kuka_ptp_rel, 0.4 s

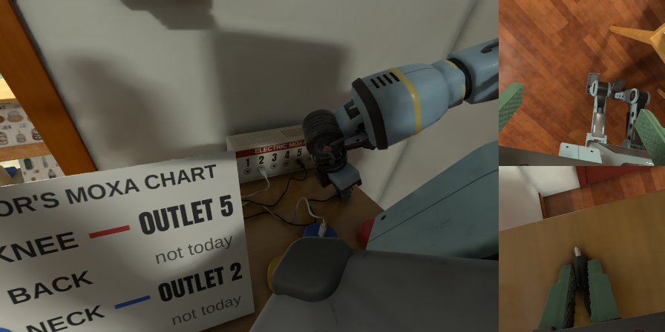R joints 56 119 -40 135 -94 87 -22, 249 -539 815, -29 -40 -87, -81 59 0, 14. L joints 26 138 44 97 143 -105 38, 389 294 1154, 0 0 -100, 0 -100 0, 110. Torso joints 271. Base. Head -54 36. Camera 206 -71 1187, 47 -66 -58, -81 -58 0

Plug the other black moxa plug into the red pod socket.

R: PTP_REL {A1 -0.03, A2 -0.05, A3 0.07, A4 0.01, A5 0.01, A6 0.06, A7 0.04}
R: GRIP(0.0)
